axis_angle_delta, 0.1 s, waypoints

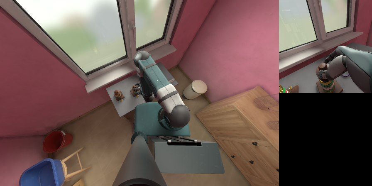R 404 222 150, 24 74 -63, 95 -31 0, 15, tips 15 25 124, 15 65 125, 7 45 63. Camera -4 174 1023, 36 0 -93, 1 -100 0

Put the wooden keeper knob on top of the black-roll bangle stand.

position: 0.0 0.0 -0.7; rotation: -0.50 -0.10 -0.86 0.2; gripper: 0.0; thumb: 0.1 1.0 -0.2; index: 0.1 -0.9 -0.2; middle: 0.0 0.0 0.0
